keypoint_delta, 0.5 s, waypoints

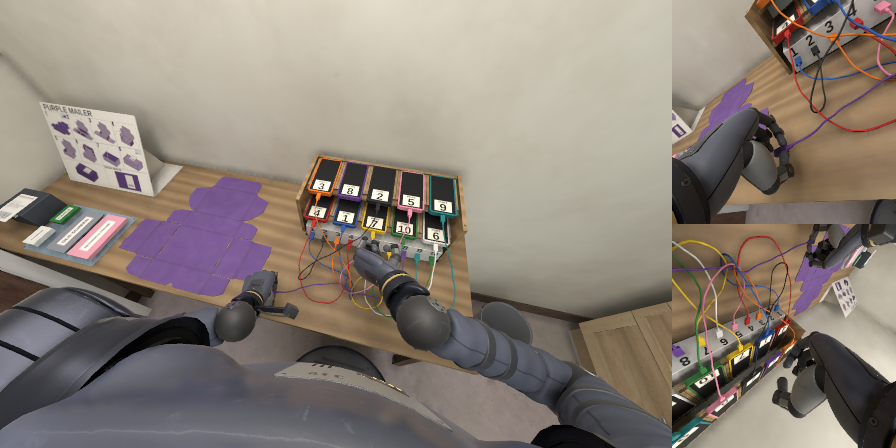R 104 456 261, 34 27 90, -89 41 21, 6, tips 17 31 107, 18 62 108, 6 44 74, -10 40 66, -21 39 60. L -183 651 212, 0 100 6, 4 6 -100, 1, tips 17 -35 106, 20 -57 108, 6 -45 65, -10 -42 58, -22 -41 53. Base. Head 14 55. Camera 691, 0 82 57, 100 0 0

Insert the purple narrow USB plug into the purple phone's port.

R500500500t500499500i500500500m500500500r500500501l500500500 L525461532504500500516501490t503479487i503520486m500500498r500499498l500499499 E501500
